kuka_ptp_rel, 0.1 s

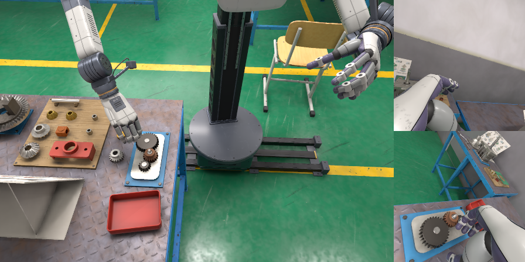R joints 54 90 -89 100 110 -24 -40, 432 -461 867, -1 0 -100, 86 51 -1, 44, tips 15 17 124, 21 76 125, 4 77 125, -13 77 121, -28 79 109. L joints 42 22 -28 107 -123 48 -132, 603 -5 1183, 9 -89 -44, -93 8 -36, 96, tips 15 12 123, 21 -106 124, 4 -106 125, -13 -107 122, -28 -104 102. Torso joints 753. Base. Camera 1004 -337 1547, -62 10 -78, 15 99 0

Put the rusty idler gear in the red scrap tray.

R: PTP_REL {A1 0.65, A2 -2.14, A3 0.50, A4 0.66, A5 -11.83, A6 -1.06, A7 14.48}
L: PTP_REL {A1 0.02, A2 0.01, A3 0.00, A4 -0.15, A5 0.13, A6 -0.06, A7 -0.13}
